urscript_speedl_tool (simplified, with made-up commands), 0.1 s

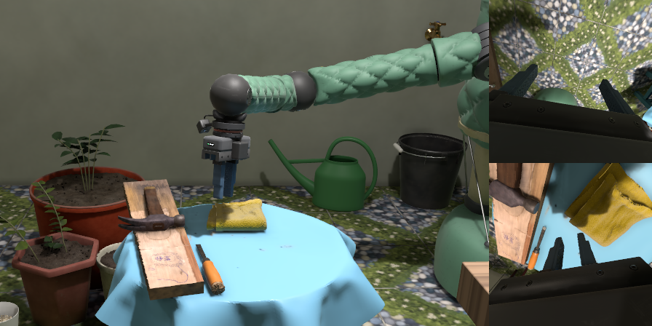R -29 500 1255, -5 98 -18, 58 17 80, 26. L 966 366 1039, 0 100 0, -100 0 -8, 110. Camera 1016, 1 33 95, 100 -3 0

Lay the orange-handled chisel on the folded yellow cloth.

right: speedl(in_tool([-0.064, -0.111, 0.032, -0.19, 0.06, 0.72]), a=5)
right: rq_move(196)
left: speedl(in_tool([0.000, 0.000, 0.000, 0.00, 0.00, 0.00]), a=5)
left: rq_move(0)
